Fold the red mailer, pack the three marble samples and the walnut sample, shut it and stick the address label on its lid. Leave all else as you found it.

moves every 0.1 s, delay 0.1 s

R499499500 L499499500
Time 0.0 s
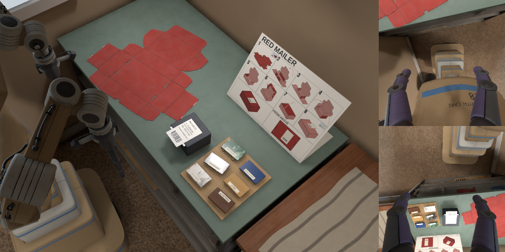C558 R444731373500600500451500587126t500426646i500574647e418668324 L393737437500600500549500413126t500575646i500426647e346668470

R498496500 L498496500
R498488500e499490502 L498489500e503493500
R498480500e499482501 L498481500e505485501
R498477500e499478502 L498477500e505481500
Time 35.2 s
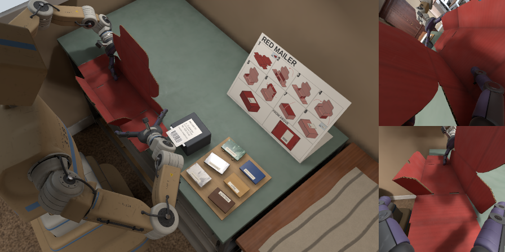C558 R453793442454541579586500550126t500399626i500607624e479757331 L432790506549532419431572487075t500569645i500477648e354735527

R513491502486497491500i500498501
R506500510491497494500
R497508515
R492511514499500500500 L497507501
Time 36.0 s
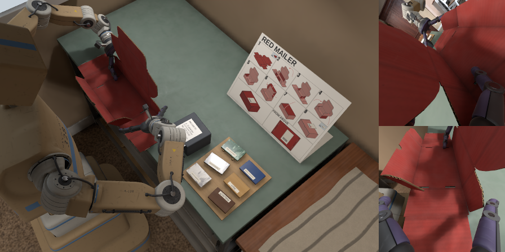C558 R455795446458562566584501554126t500399626i500598633e483749345 L432790506549532419432573488075t500569645i500477648e353735527

hold
Rt500507508i500496503
Rt500515514i500487509
Rt500524517i500487508
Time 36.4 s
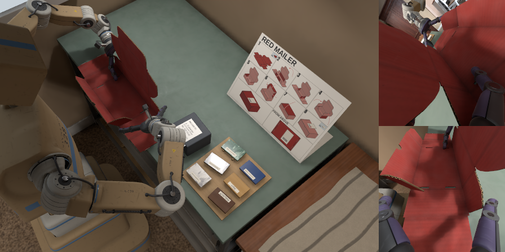C558 R455795446457561566584500554126t500405633i500592638e483750345 L432790506549532419432573488076t500569645i500477648e353735527

Rt500514509
Rt500510505i500504497
Rt500505503i500499500
Ri500503498
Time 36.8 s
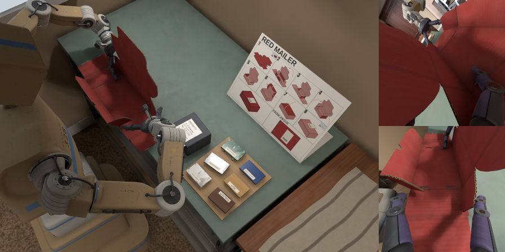C558 R455795446457561566584500554126t500421643i500582644e483750345 L432790506549532419432573488076t500569645i500477648e353735527

Rt500504501i500500499
Rt500502500i500514490
Rt500502501i500516489
Rt500505501i500516488
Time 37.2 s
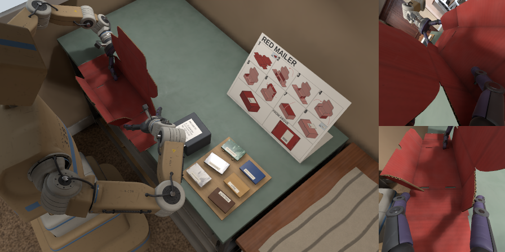C558 R455795446457561566584500554126t500425645i500582644e483750345 L432790506549532419432573488076t500569645i500477648e353735527

Rt500506501i500503497
Rt500505501i500495503
Rt500506501i500492504
Rt500505501i500500499
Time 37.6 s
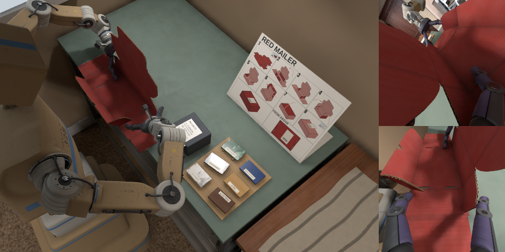C558 R455795446457561566584500554126t500431647i500584643e483750345 L432790506549532419432573488076t500569645i500477648e353735527

Rt500499500i500514490
Rt500501499i500511493
Rt500504500i500501499
Ri500498501
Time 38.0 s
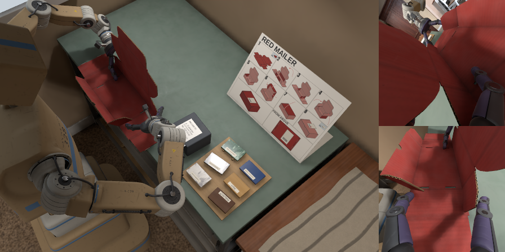C558 R455795446457561566584500554126t500434647i500587641e483750345 L432790506549532419432573488076t500569645i500477648e353735527

Rt500508500i500497501
Rt500507500i500509493
Rt500507500i500516488
Rt500507500
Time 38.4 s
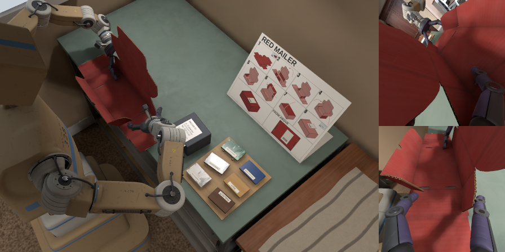C558 R455795446457561566584500554122t500443647i500582644e483750345 L432790506549532419432573488076t500569645i500477648e353735527

Rt500507499i500504496
Rt500507499i500495503
Rt500506498i500492504
Rt500507499i500499500
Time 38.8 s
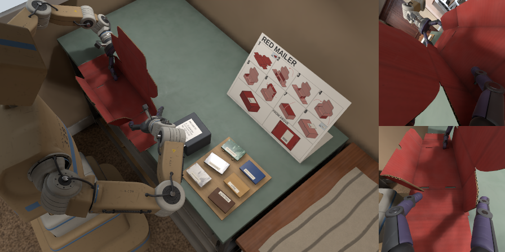C558 R455795446457561566584500554116t500452646i500584643e483750345 L432790506549532419432573488076t500569645i500477648e353735527

Rt500506499i500511492
Ri500516488
Rt500501499i500516488
Rt500499500i500501499
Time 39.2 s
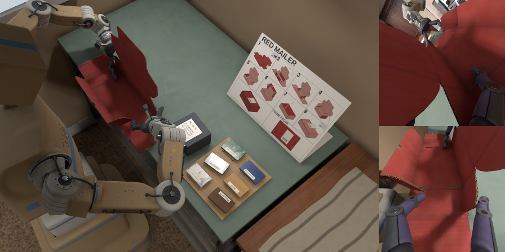C558 R455795446457561566584500554113t500459645i500588641e483750345 L432790506549532419432573488076t500569645i500477648e353735527

Rt500498500i500493503
Rt500498501i500499500
Ri500498501
Ri500503498
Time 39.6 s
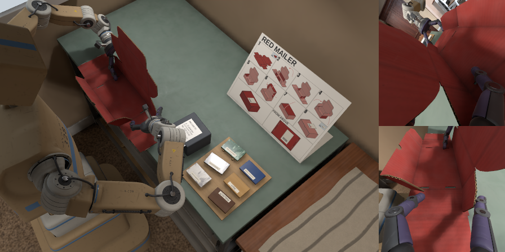C558 R455795446457561566584500554110t500457645i500582644e483750345 L432790506549532419432573488076t500569645i500477648e353735527

Ri500502499
Ri500513491
Ri500514490
Ri500501498
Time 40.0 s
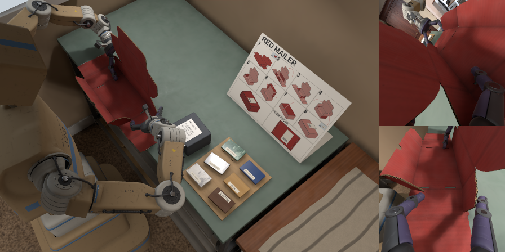C558 R455795446457561566584500554115t500456646i500587641e483750345 L432790506549532419432573488076t500569645i500477648e353735527

Ri500495502
Ri500494503
Ri500505496
Ri500516489
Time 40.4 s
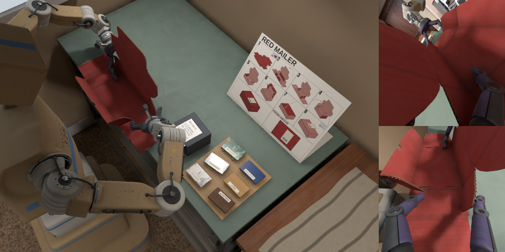C558 R455795446457561566584500554107t500456646i500579646e483750345 L432790506549532419432573488076t500569645i500477648e353735527

hold
Ri500508494
Ri500497502
Rt500493500i500486506
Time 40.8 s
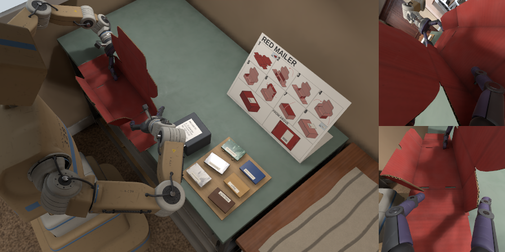C558 R455795446457561566584500554116t500456646i500589640e483750345 L432790506549532419432573488076t500569645i500477648e353735527

R498502497505500503500t500496500i500475505
R497506492512500508500i500478503
R495507491516501510500t500499500e489523471
R492504494516502509500i500503500
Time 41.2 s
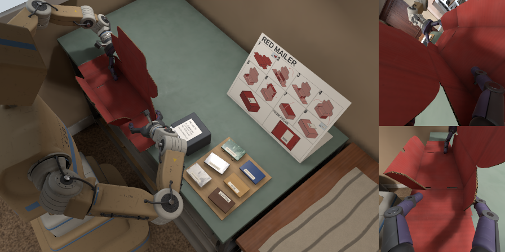C558 R454797444453547574585501553095t500452646i500564646e481756337 L432790506549532419432573488076t500569645i500477648e353735527

R492501497511501506500
Ri500501501
Rt500500501i500478502
R499499500t500514501i500457501
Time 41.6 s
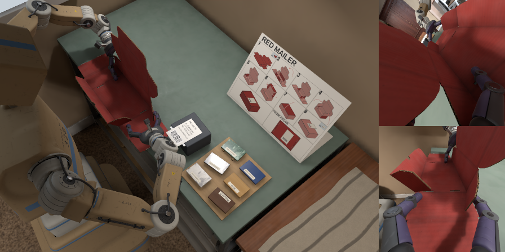C558 R452797443451538579585500553101t500451646i500569647e478760333 L432790506549532419433573488076t500569645i500477648e353735527

Rt500528497i500441493
Ri500454492
Rt500487500i500511499
Rt500478501i500532502
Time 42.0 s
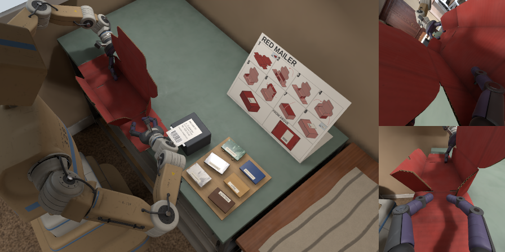C558 R452797443451537579585500553021t500476644i500513643e478760333 L432790506549532419432573488076t500569645i500477648e353735527

Rt500480501i500532503
hold
hold
hold
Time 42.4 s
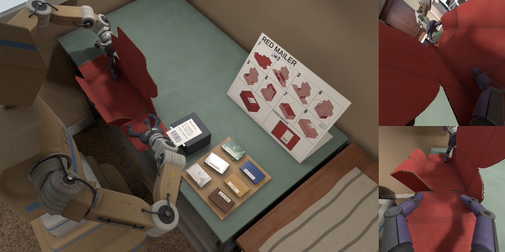C558 R452797443451537579585500553077t500453646i500546647e478760333 L432790506549532419432573488076t500569645i500477648e353735527

hold
R506490493493500496500
R514480487485500491500
R518479490483499489500
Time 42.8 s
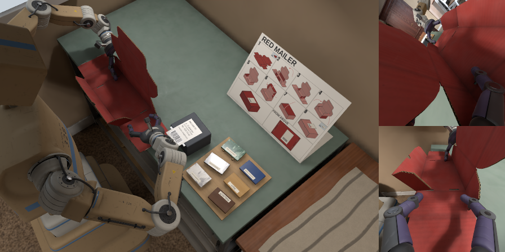C558 R454794441453545576585500552078t500453646i500547647e479758333 L432790506549532419432573488076t500569645i500477648e353735527

R518482498484498490500
R516491509488498493500
R511500517492498495500
R499511522496498497500
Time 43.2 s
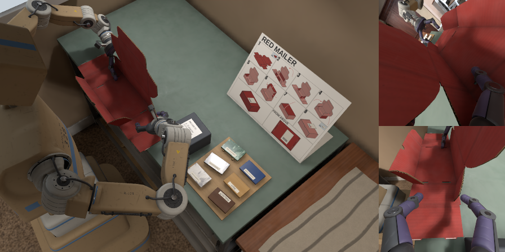C558 R462790442458564564584500554078t500453646i500547647e486744341 L432790506549532419432573488076t500569645i500477648e353735527

R490516523
R491512514
hold
hold
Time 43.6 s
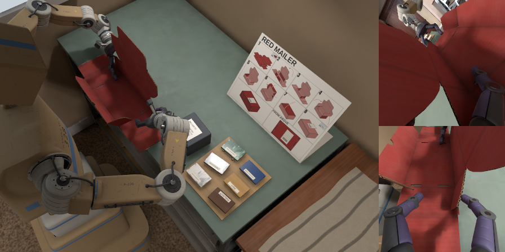C558 R460795449458566562583500556078t500453646i500547647e484745351 L432790506549532419432573488076t500569645i500477648e353735527

hold
hold
R493500496502501501500
R486501493505501503500
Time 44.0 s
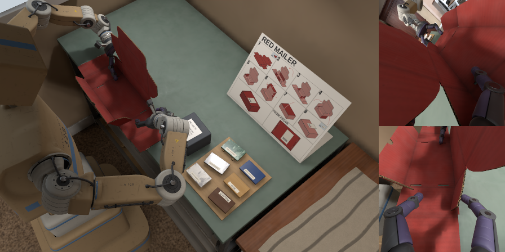C558 R460795449459566563583500555078t500453646i500547647e484745351 L432790506549532419432573488076t500569645i500477648e353735527

R483501492507500505500
R481501494509500506500
R479500499511500507500e493518484
R478499504511500508500
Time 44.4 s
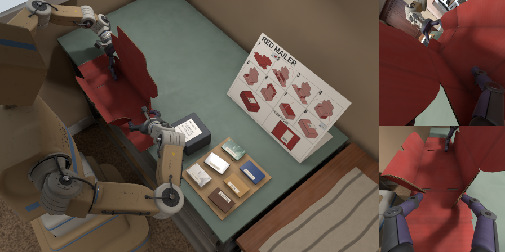C558 R452796446455556570584500555079t500453646i500548647e482752344 L432790506549532419433573488076t500569645i500477648e353735527

R480499510511499508500i500498500
R482499516510498506500
R484499522508498505500t500499500i500497500
R486498526505498503500
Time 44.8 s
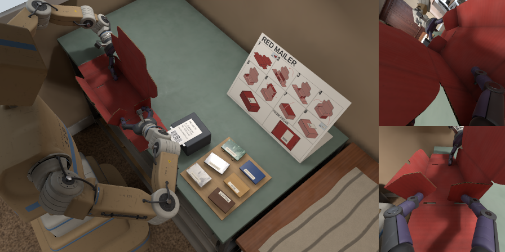C558 R444795452448539576583500556079t500453646i500548646e478760342 L432790506549532419432573488076t500569645i500477648e353735527

R487498526503499502500i500498500
R488499524502500501500
R492499514
R498499503t500499501
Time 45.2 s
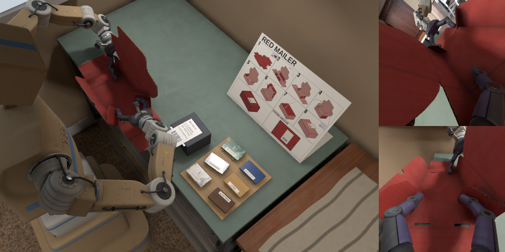C558 R439795462446534577582500558076t500453646i500545646e475763352 L432790506549532419432573488076t500569645i500477648e353735527

R507499487500501500500i500501501
R514500473501502500500i500502501
R518503463504504502500
R518505462506505504500i500502500e498505455
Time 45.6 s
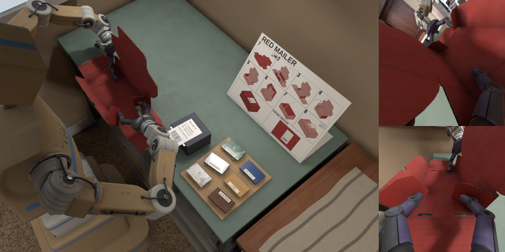C558 R443795455448533579583500555078t500452647i500546647e475763347 L432790506549531419432573488076t500569645i500477648e353735527

R511503476504503503500
Rt500501499i500500499
hold
hold
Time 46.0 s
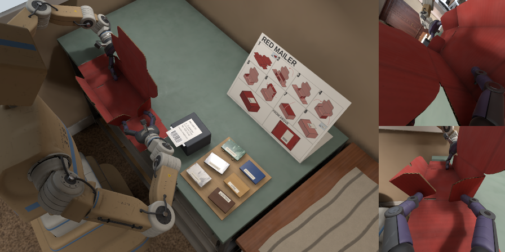C558 R447797447450528582585500552078t500453646i500547647e475765335 L432790506549532419433573488076t500569645i500477648e353735527

R499499500
hold
Rt500494500i500506500
R499497500499498499500t500484500i500517500
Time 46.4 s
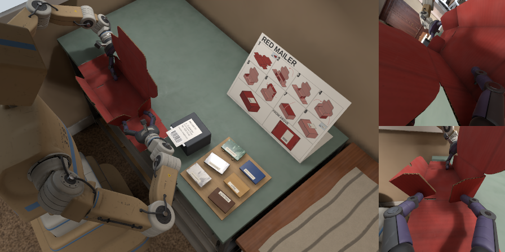C558 R447797447450528582585500552078t500453646i500547646e475765335 L432790506549532419432573488076t500569645i500477648e353735527

R498495499497496498500t500484500
R497495501497496498500t500489500i500512500
R496496504497497498500t500495500
R491497512
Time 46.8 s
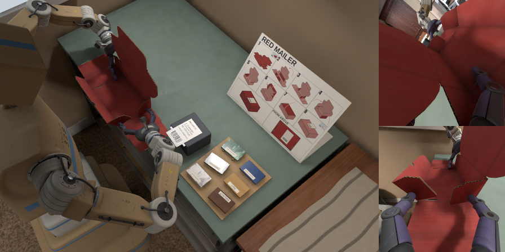C558 R447796447447531578583500556111t500436646i500563647e476762336 L432790506549532419432573488076t500569645i500477648e353735527

R485498520498498499500
R482499523t500501500
R482498523
R484499521
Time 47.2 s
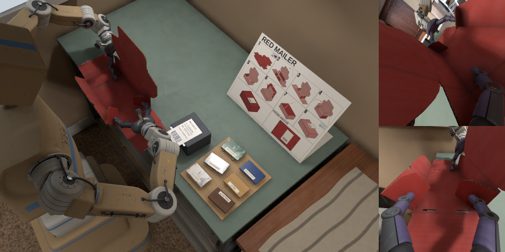C558 R441795455445534576581501558112t500436646i500564647e476762345 L432790506549532419432573488076t500569645i500477648e353734527

R487499518
R492499510
R498499501t500499500
R508499487500501500500
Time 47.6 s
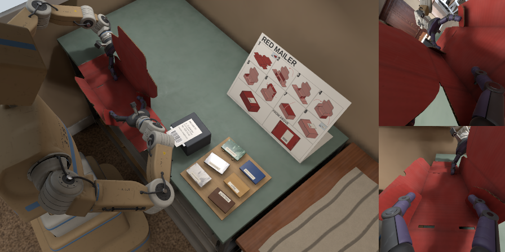C558 R437795461445534576581500558111t500436646i500564647e474764352 L432790506549532419432573488076t500569645i500477648e353735527

R518499474501502500500
R524502466503504502500t500499500e505500461
R524506467506505504500i500501499e500503460
R514504481505504503500
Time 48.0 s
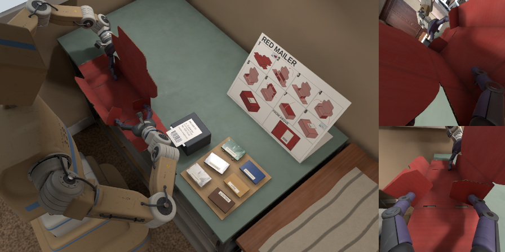C558 R445796450448531580584500554112t500435646i500564647e476764341 L432790506549532419432573488076t500569645i500477648e353735527

R505501493
R499499500500500500500
Ri500500501
R499499500
